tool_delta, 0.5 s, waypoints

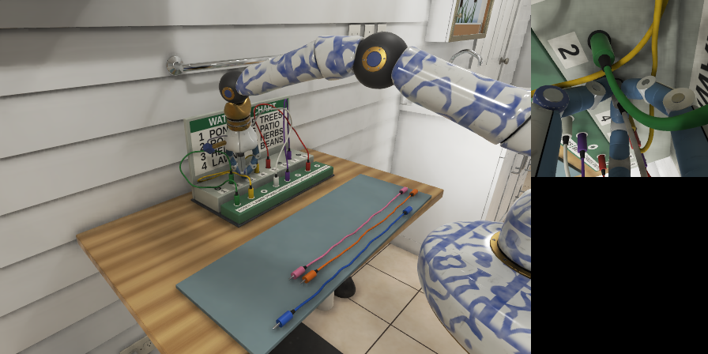R -65 374 852, 3 96 27, -3 -27 96, 7, tips 0 -13 145, 9 5 146, -11 6 146. Base. Camera 446, -1 42 91, 100 1 0

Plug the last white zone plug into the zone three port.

R500499507500500500510t500521488i473484478m528484478 B500500500
